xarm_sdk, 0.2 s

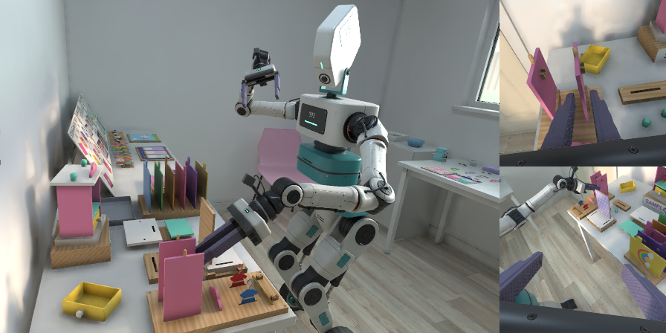R 346 -81 1178, 23 73 -64, 77 -54 -35, 128. L 704 525 877, 83 6 -56, 7 -100 0, 25. Base. Camera 856 1186 1305, -35 -89 -29, -94 33 9
right.set_servo_cartesian([345.9, -81.1, 1178.0, -151.6, -43.2, 34.4])
right.set_gripper_position(850)
left.set_servo_cartesian([704.3, 525.1, 876.8, -180.0, -56.1, 4.1])
left.set_gripper_position(163)
base.move(0.0, 0.0, 0.0)

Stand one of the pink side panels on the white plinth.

right.set_servo_cartesian([345.8, -81.2, 1178.0, -151.6, -43.2, 34.5])
left.set_servo_cartesian([729.3, 526.8, 862.0, -179.8, -56.2, 4.0])
